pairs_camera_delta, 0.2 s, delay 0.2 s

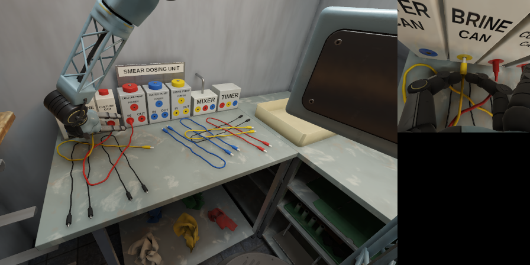R -465 -1 810, -26 27 93, 88 -33 34, 6, tips 0 -17 160, 30 126 156, 0 13 162, -30 127 155. Camera 1332, 7 -82 -56

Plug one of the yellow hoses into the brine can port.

position x=-4 y=-7 z=+8 rotation rx=+0.0 ry=+0.0 rz=+0.1 grip=-6 thumb thumb_x=+0 thumb_y=+15 thumb_z=-10 index index_x=+0 index_y=+0 index_z=+0 middle middle_x=+0 middle_y=-22 middle_z=-14 ring ring_x=+0 ring_y=-1 ring_z=+0
